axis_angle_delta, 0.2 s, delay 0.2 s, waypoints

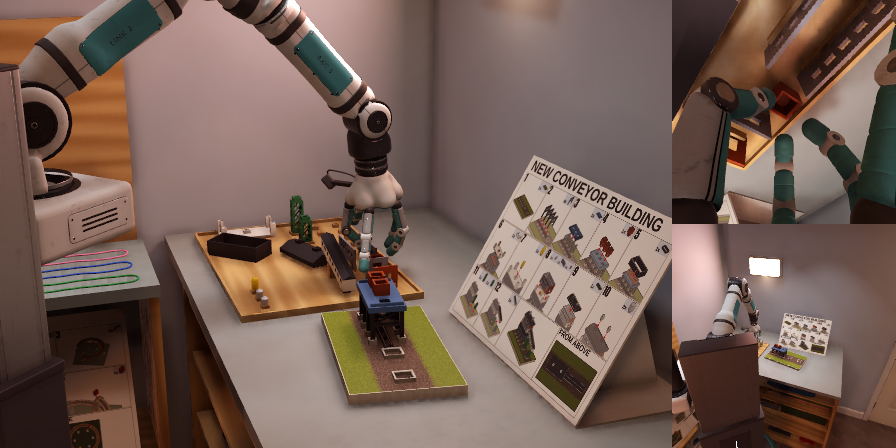R 615 -283 62, 12 -2 -99, 57 -82 9, 34, tips 0 -25 147, 110 -35 132, 14 20 146, -15 20 147, -113 -37 129. Base. Camera -912 -1141 661, 81 50 -30, 52 -85 -2

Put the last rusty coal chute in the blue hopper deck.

position: 0.0 0.0 -1.7; rotation: -0.48 0.58 -0.66 0.4; gripper: 3.4; thumb: 0.0 -0.1 0.0; index: 0.4 -0.1 -0.4; middle: 0.0 0.0 0.0; ring: 0.0 0.1 0.0; little: 0.0 0.0 0.0
base: 0.0 0.0 0.0
